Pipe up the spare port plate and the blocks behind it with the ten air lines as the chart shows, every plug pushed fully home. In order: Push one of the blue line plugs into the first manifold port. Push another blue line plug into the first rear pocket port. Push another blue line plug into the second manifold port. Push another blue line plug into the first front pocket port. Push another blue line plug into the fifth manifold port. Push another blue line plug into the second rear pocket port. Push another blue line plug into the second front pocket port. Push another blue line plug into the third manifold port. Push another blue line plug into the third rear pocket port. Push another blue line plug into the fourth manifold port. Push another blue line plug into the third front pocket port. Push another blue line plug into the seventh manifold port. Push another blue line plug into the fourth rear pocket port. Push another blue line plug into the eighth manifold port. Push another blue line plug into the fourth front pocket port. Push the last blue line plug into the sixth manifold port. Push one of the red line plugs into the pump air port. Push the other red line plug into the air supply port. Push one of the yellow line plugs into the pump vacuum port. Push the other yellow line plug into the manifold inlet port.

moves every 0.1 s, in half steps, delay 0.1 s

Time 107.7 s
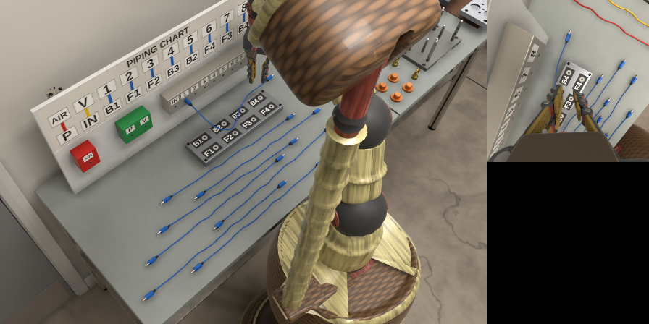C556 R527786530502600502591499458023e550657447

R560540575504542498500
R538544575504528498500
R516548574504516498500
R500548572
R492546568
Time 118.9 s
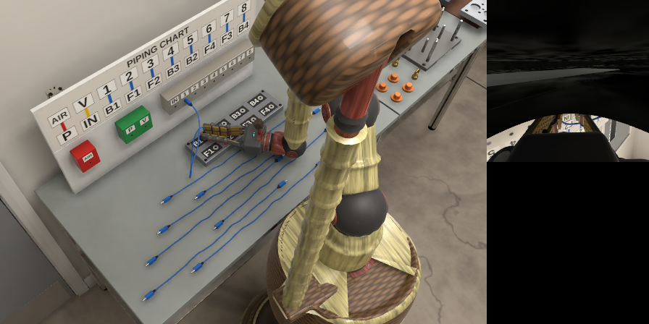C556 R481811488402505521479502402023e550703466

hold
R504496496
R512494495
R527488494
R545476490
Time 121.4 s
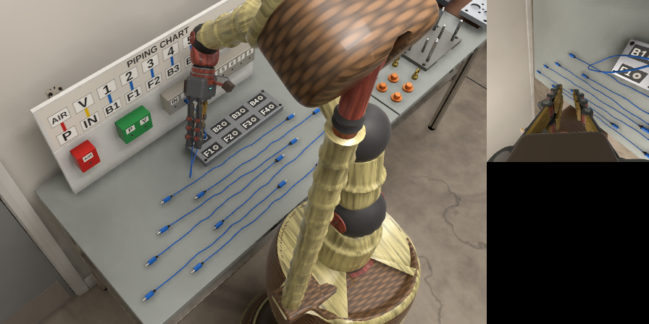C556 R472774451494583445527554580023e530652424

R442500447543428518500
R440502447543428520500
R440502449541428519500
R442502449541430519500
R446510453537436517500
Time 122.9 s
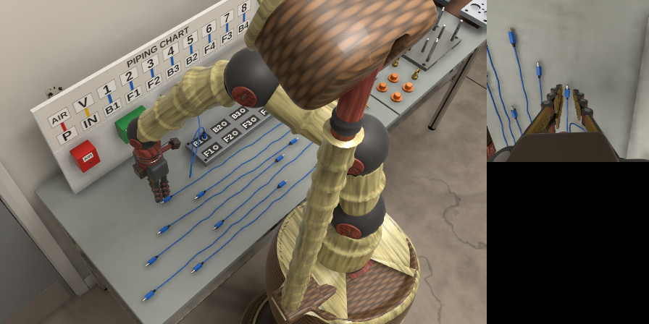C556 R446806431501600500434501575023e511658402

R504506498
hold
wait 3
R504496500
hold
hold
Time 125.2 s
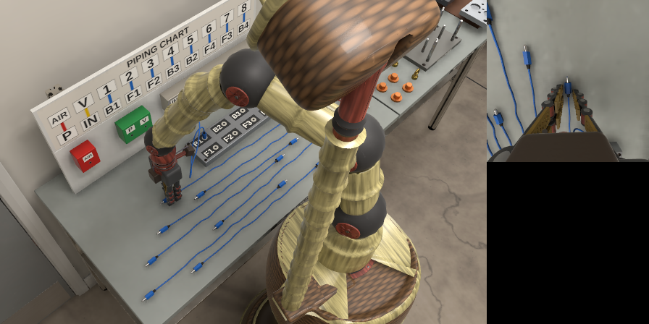C556 R454820436500600500437500578014e508665407

hold
hold
hold
hold
hold
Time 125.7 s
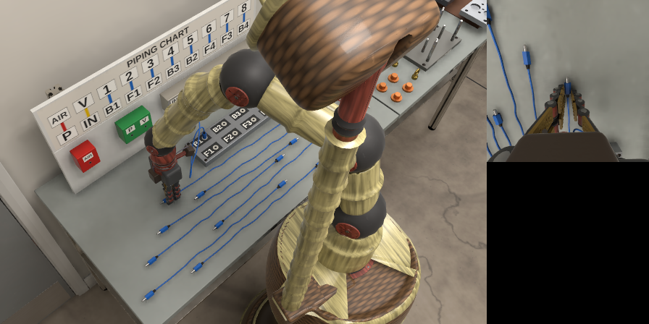C556 R454820436499600500437500578013e508665407

R504494498
R504484496
R505462490
R507440489
R507418489
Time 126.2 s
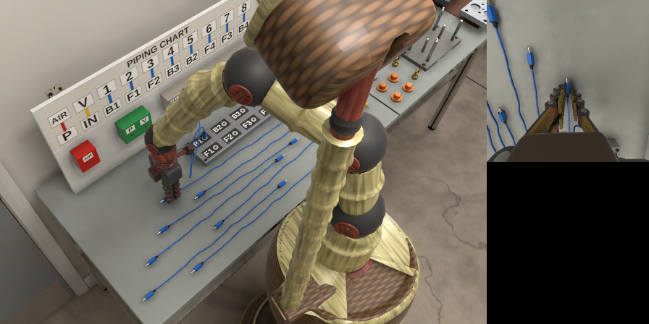C556 R454815435499600500437499578013e510663406

R507402489
R505386488
R507382493498502498500
R512384503498510498500
R516392519498522498500
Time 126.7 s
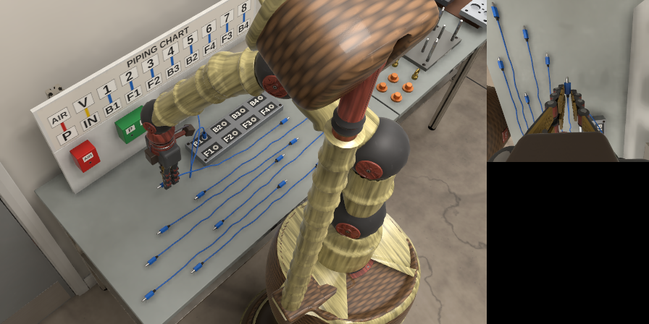C556 R456785433498600500439499579013e527646397

R525410542500538498500
R533432565500550498500
R541456586498560498500
R546474600500566498500
R549488607500570500500
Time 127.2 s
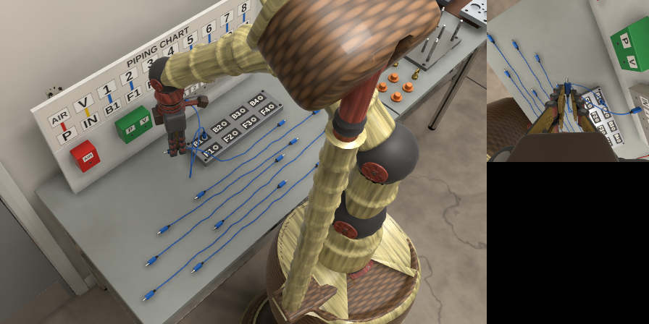C556 R464770451499600499482500598013e535641400

R549496608502570500500
R551500609502570498500
R549498608502570498500
R549500607502570498500
R545502604502566498500
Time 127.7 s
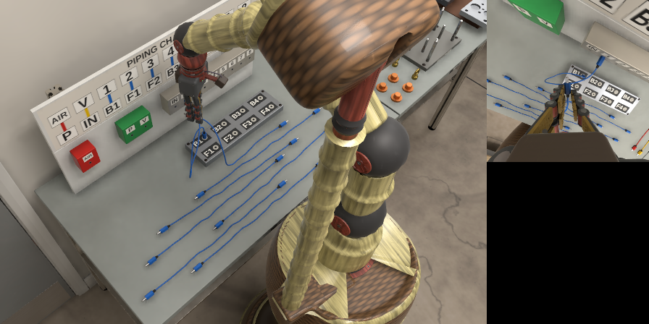C556 R477770479500600499545501590013e536644413

R536510591502556500500
R526520576502544500500
R511532555504528500500
R499540536504514500500
R490542519502506500500
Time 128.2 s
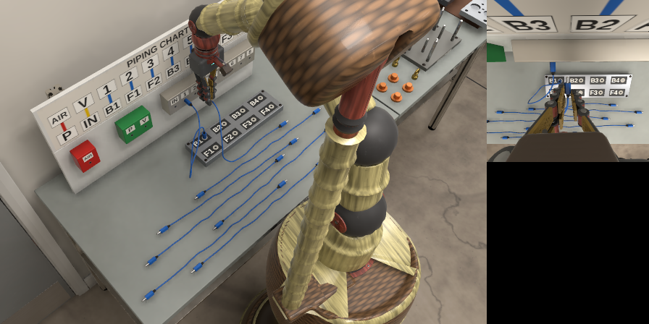C556 R482777497500600500572500569013e534651425

R489538513
R493526509
R498516506
hold
R502500498
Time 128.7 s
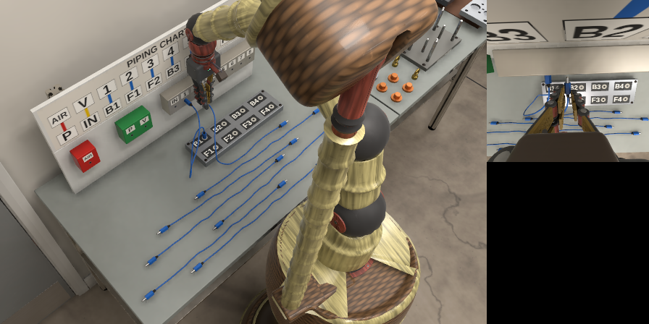C556 R480784500500600500573500568013e531654429

hold
hold
R500498504
R495498508
R493496509
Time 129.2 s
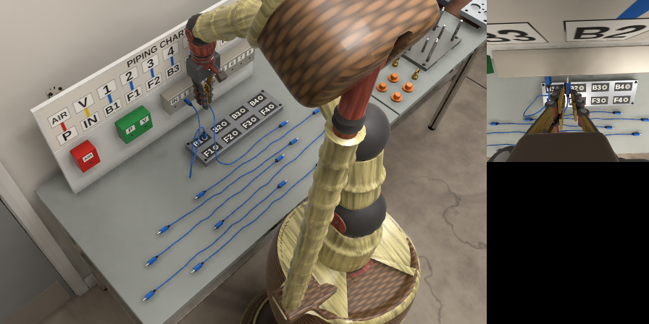C556 R480784500500600500573500568013e531655429

R491494511
R489494511500500500500
R489494511
R489496513
R489494515502500502500
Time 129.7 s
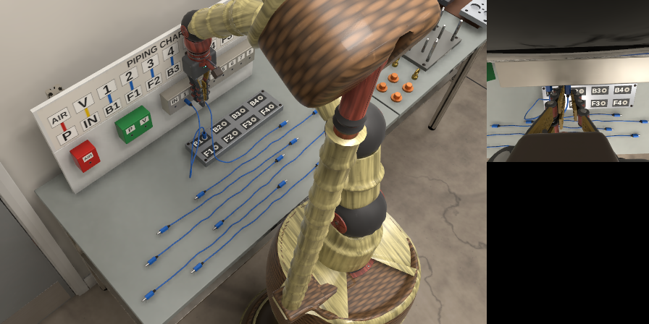C556 R477784503501600499573500568013e528657432

R489494515504500502500
R489494515506500504500
R491494511
hold
R498496504502500502500
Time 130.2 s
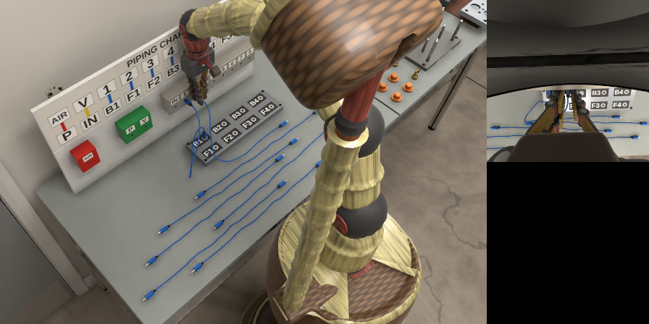C556 R476784504500600500573500568013e527658433

R502496500500500500500
R504498498
hold
hold
R504498498500500500510
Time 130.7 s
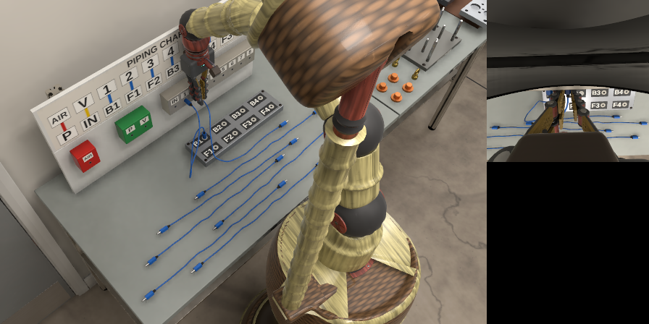C556 R476784504501600500573500568013e528658432

hold
hold
hold
hold
hold
R504490498
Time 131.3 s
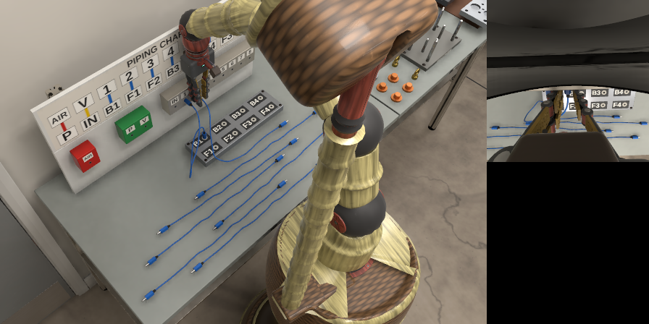C556 R476784504501600500573500568023e528658432

R504484496
R511470491
R520452482
R532440475500504502500
R547440468500510500500
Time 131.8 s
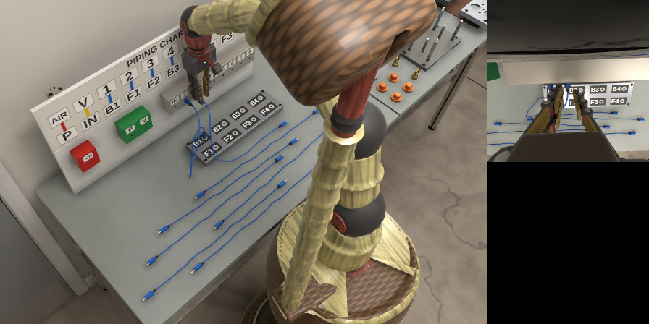C556 R478777502500600500573500568023e533652427

R560454475500522500500
R569474490500538500500
R576498506500552498500
R577514518500562498500
R578522525500568498500
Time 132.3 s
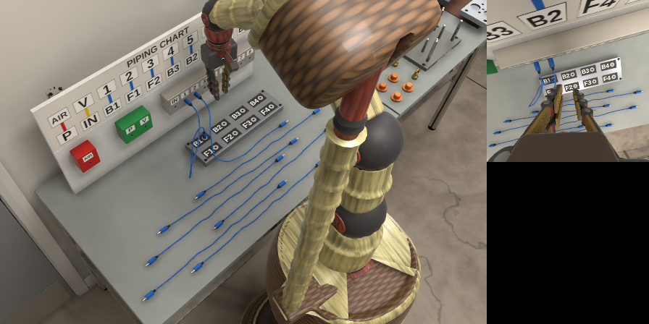C556 R493770498500600501589499546023e541646421

R582522527502570498500
R582522525502568498500
R582522523504568500500
R582522525504568500500
R582522525502568498500
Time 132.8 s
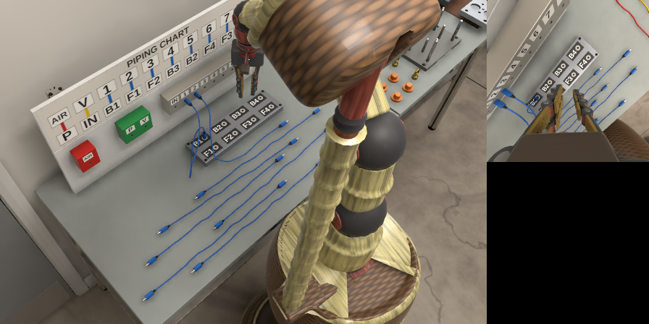C556 R516777505501600502598499478023e549647425

R580524527502568498500
R576526524504566498500
R574530522504556498500
R571536520502542500500
R565544519502528500500
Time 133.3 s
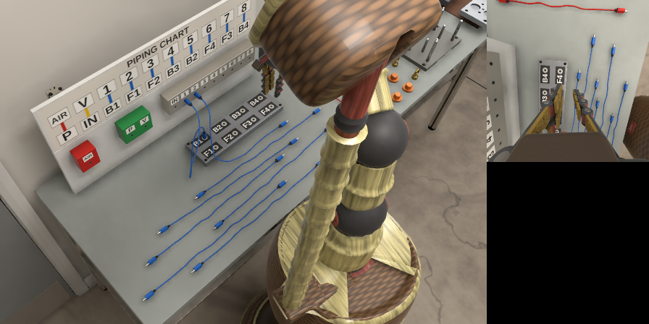C556 R537785512503600502570499429023e556650432

R559554519502514498500
R551554514
R543550512
R533536511502500500500
R522524504
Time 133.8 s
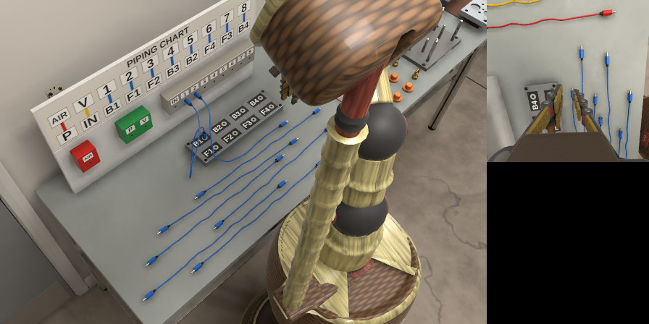C556 R550798516503600502563500422023e559656439

R512512501
hold
hold
hold
hold
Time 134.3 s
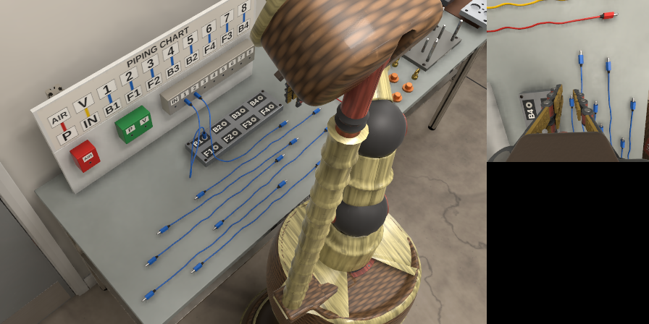C556 R553802517503600503563500422023e560658441

hold
R498496496
R496496496
hold
hold
hold
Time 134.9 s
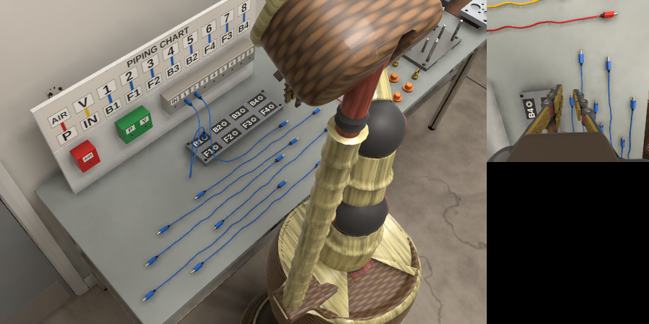C556 R552802517503600503563500422023e560658441

R495504490
R486514481
R476524470500498500500
R469530465
R465534461500498500500
R467534461
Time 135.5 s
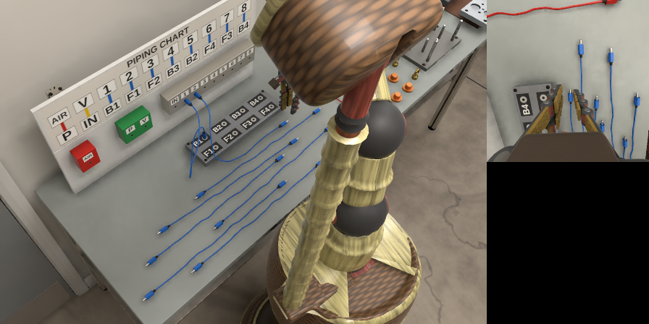C556 R548807512503600503563500423023e557659441

R473532466500498500500
R480530474
R487528485
R497526494
R502520498
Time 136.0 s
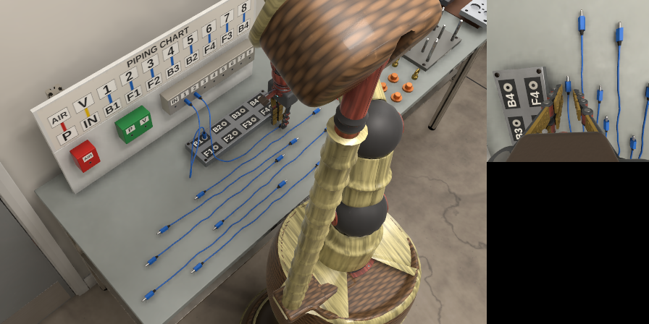C556 R541817504504600502564499423023e553664443

R502512498
hold
R502502496
hold
R502502498500500498478
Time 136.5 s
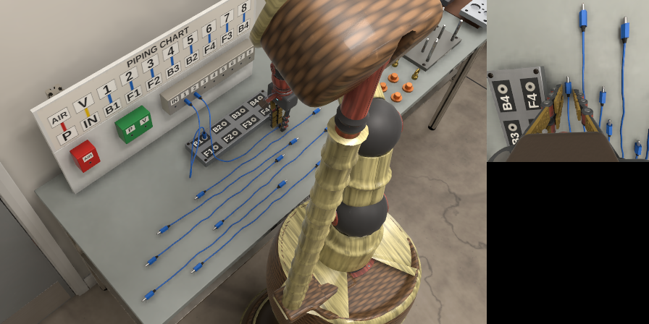C556 R541819505503600503564500423023e553665443

hold
hold
R502502496
hold
hold
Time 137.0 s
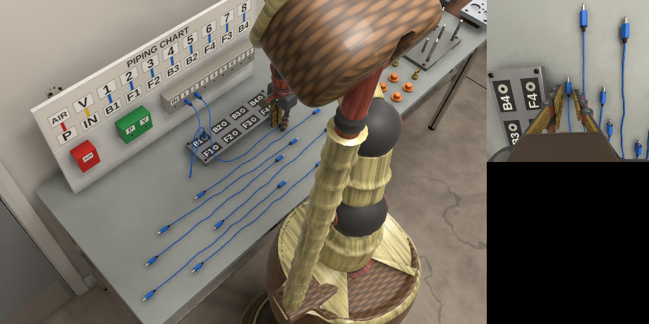C556 R541819505503600503564500423019e553665443

hold
hold
hold
hold
hold
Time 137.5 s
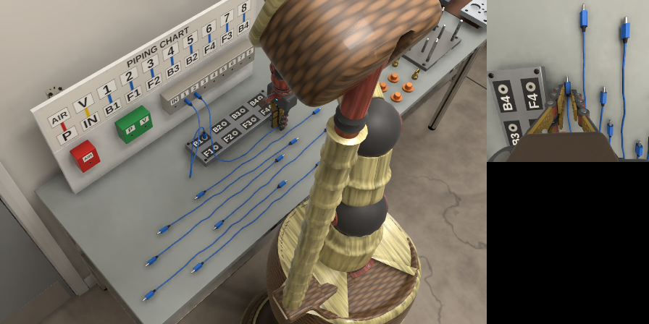C556 R541820505504600503564500423013e553665443

hold
R502494496
R501484494498500500500
R497468494496502502500
R493456491490504505500
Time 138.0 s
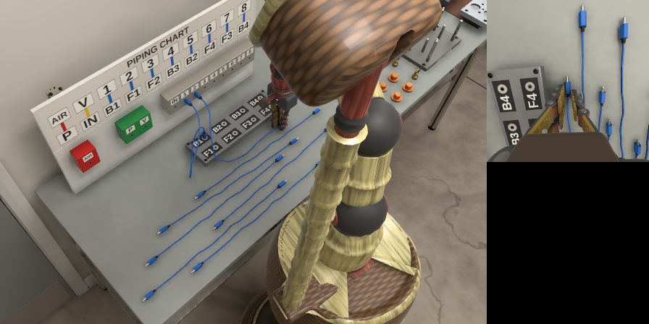C556 R541818504504600502564499423013e553663442

R487452485477506510500
R480452476465510515500
R470456469454516524500
R463458465447520532500
R461460463448522540500
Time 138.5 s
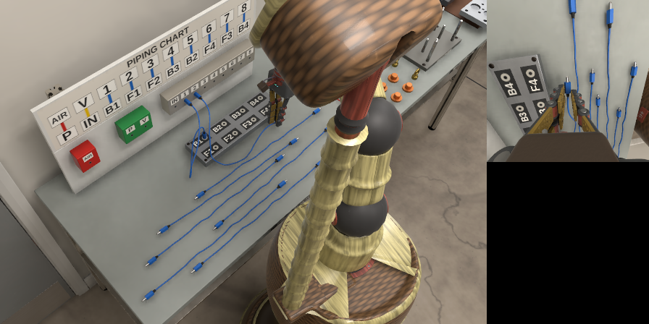C556 R535806499489596475557486419013e557663447

R461460463452524546500
R461460463457526553500
R459464462463530555500
R457472462471534556500
R457482462479538556500
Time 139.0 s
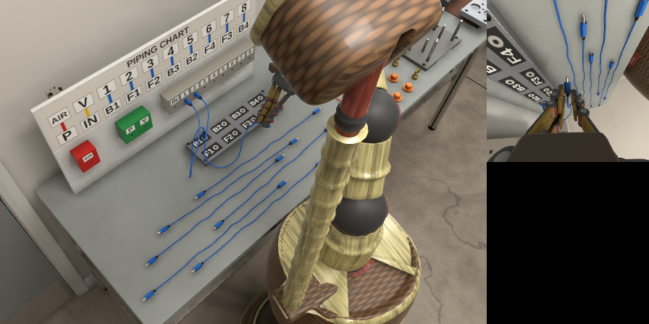C556 R524797490443566451546477414013e567671456

R457492464487542555500
R457502464495546554500
R457508464502548548500
R459510466506550545500
R459512468511552537500
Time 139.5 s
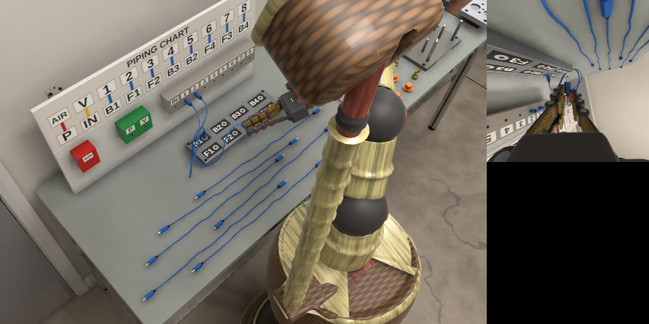C556 R514797482408531475522487403013e574679457

R460512473513552531500
R460512479514546523500
R457514484511536515500
R452516494507522509500
R448516502504510504500
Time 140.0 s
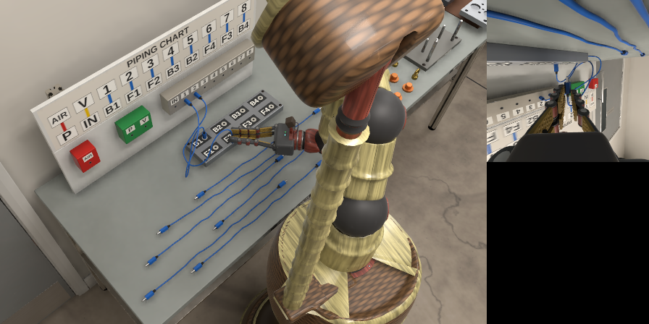C556 R503801476402507517483499401013e570691456

R451516506
R459512505500502500500
R472506504
R482502500
hold
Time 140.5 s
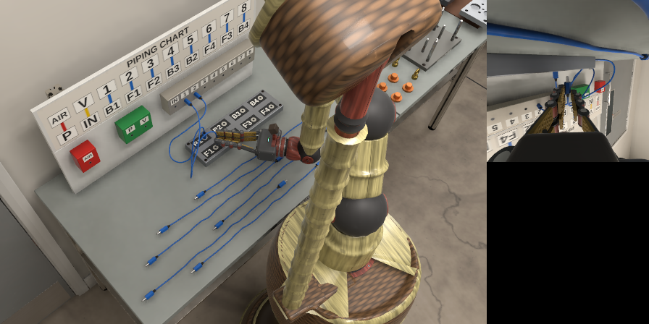C556 R491805478402505521479500402013e559697458

hold
hold
R500498498
hold
R500498498
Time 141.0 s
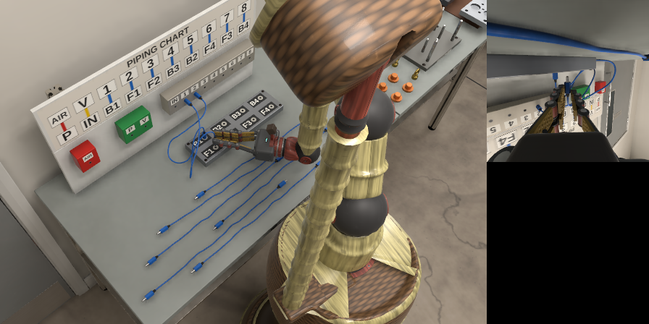C556 R490805478402505521479500402013e558697458

R502498500
hold
hold
hold
R500498498
R500502496502500500500
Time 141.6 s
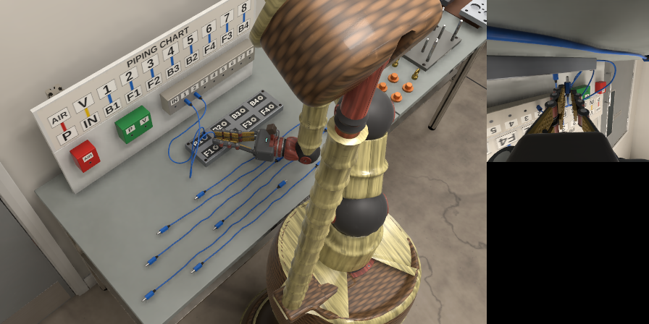C556 R490805478402505521479500402013e558697458

R500506496
R502510498502500502500
R502514498
R502516498502500500500
R500516498
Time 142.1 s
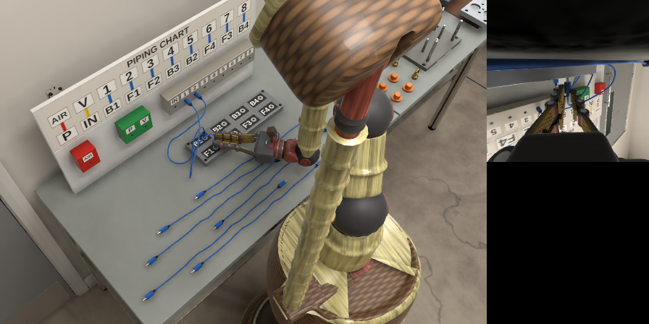C556 R490808478402504521479501402013e558701459

R500518496
R500516498498500496500
R498516498
R498514496
hold
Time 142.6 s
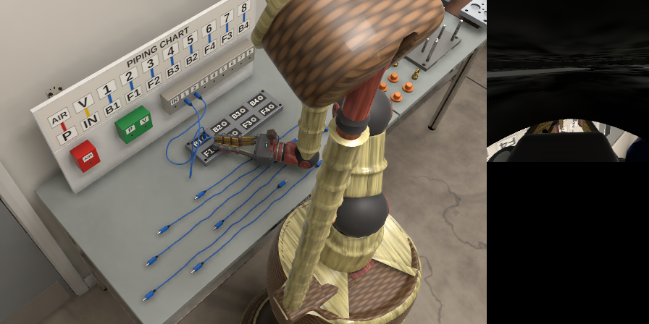C556 R490811478402504521479502402013e558704460

hold
R498504496
R500498496500502498500
R500496496
hold
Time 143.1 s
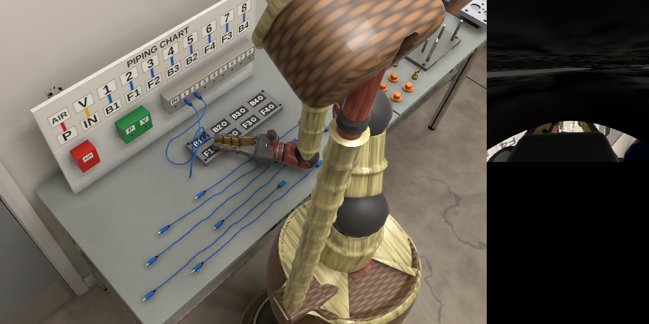C556 R491811478402504522478502402013e558704460

hold
R500496496500498500510
hold
hold
hold
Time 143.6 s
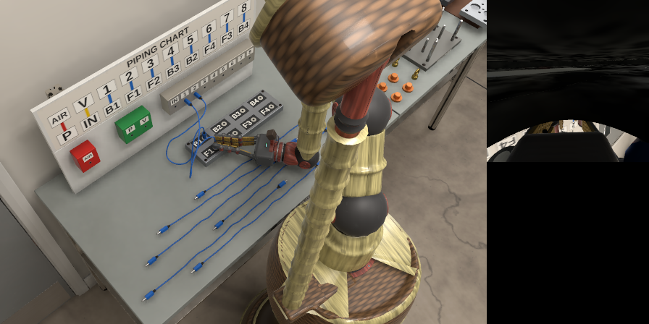C556 R490811478402504521479502402013e558704460

hold
hold
R500498500
hold
R504496498
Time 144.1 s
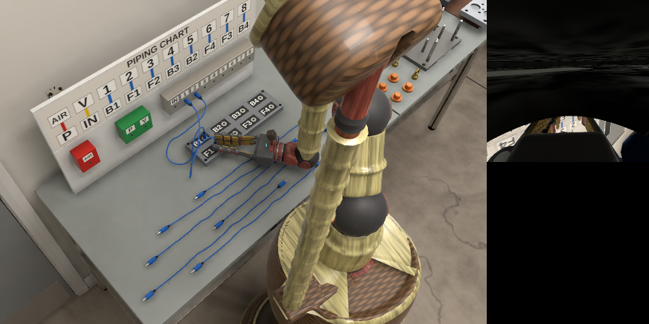C556 R490811478402504521479502402023e558704460

R512494495
R527486492
R545476490
R561464487504496498500
R567450486508486495500
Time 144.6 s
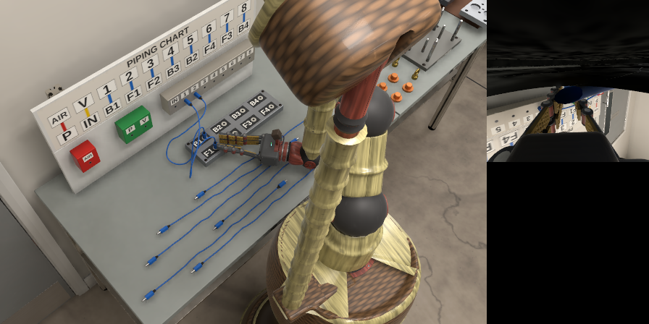C556 R496809477402504521479502402023e563701459

R559438487519472494500
R545430488531458491500
R531430489541444487500
R521426490547434486500
R517426491551430488500
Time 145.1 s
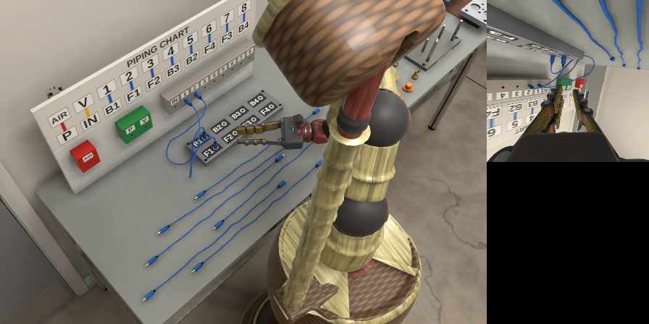C556 R510793473401510495508523403023e576684453

R517426491555428493500
R515430489555428495500
R509436485554428497500
R496450478556426501500
R481466468556426505500e439470465
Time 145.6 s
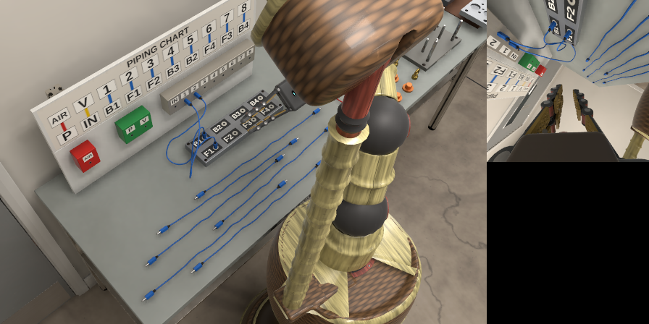C556 R514774470426536444564562454023e565665444

R465482461554426507500
R454496452552426506500
R450498452551426510500
R450504452551428512500
R450504452551428514500
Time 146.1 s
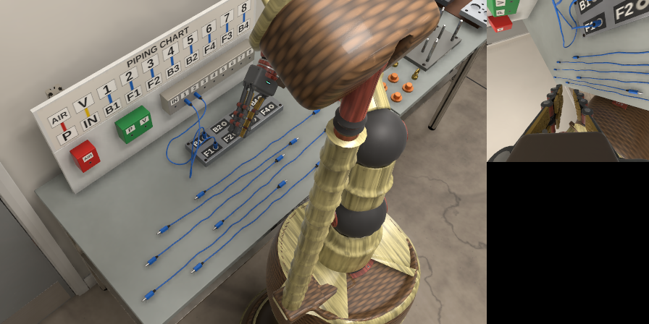C556 R504772461463562431566570527023e552658433

R450502452549426516500
R450502454547424516500
R452504456547424516500
R452504456545424518500
R452502456545424518500
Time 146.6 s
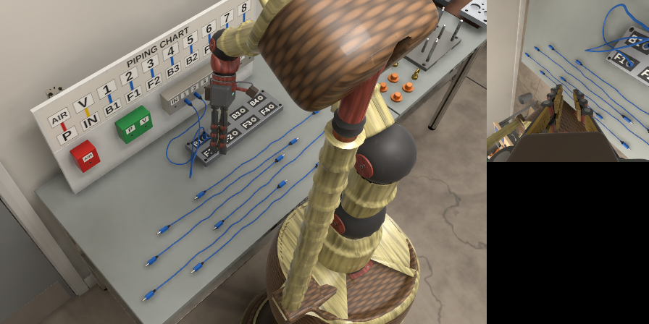C556 R489775447498589455509545589023e542649409

R451502458545426518500
R452504456543426518500
R457514460537434515500
R464526471529446512500
R475546482519464510500
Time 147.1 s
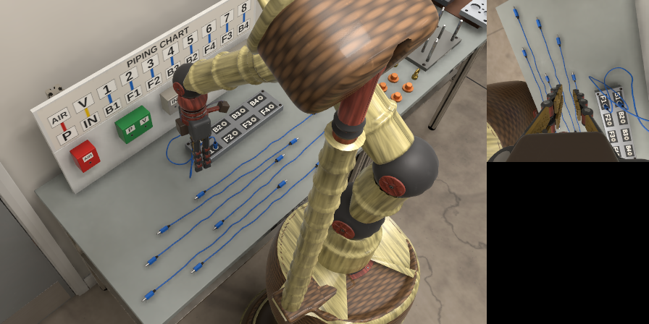C556 R477777437503599490449510586023e543646395

R487564491510482505500
R496578496504492502500
R500584498
R502580498
R504570500
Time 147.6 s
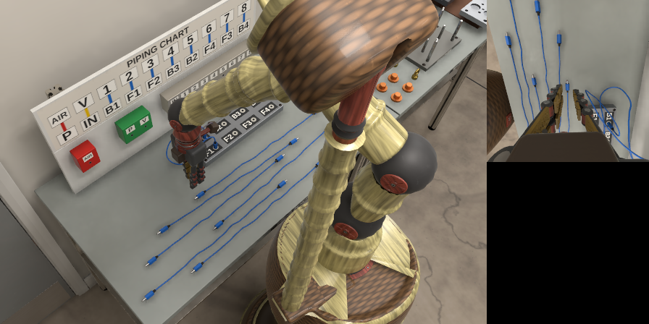C556 R472797435501600500433500575023e534654397

R504554500
R504536498
R502518500
hold
hold
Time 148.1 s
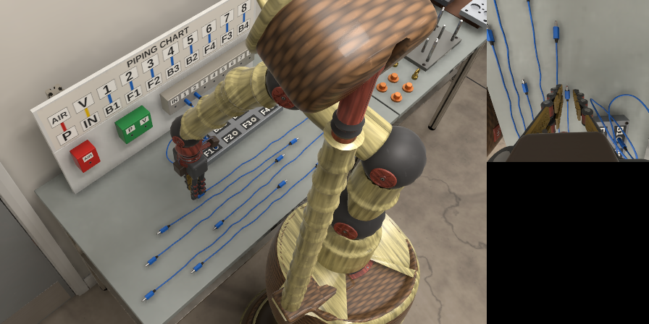C556 R472809435500600500434500575023e529658400

hold
R504498498
R504500500
R511506507
R523514514500502500500
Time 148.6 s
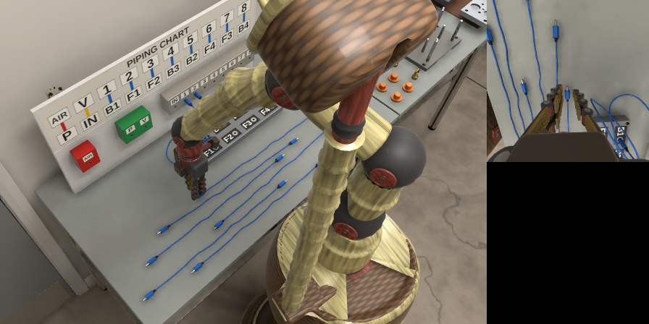C556 R473809435500600500434500575023e529658400

R532526521
R536532523500502502500
R525532516500502502500
R513528507
R504522502
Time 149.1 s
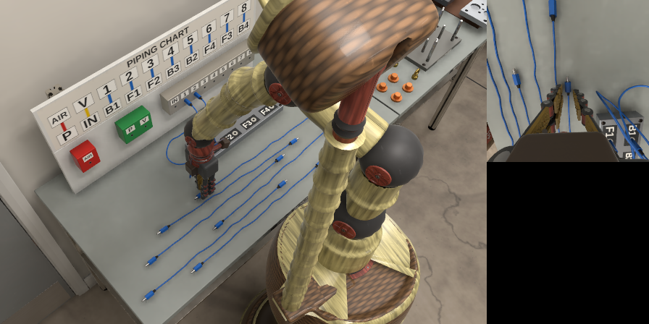C556 R479818440499600500435500576023e528662405

R502516500
R502506498
R504504498500500500477
hold
hold
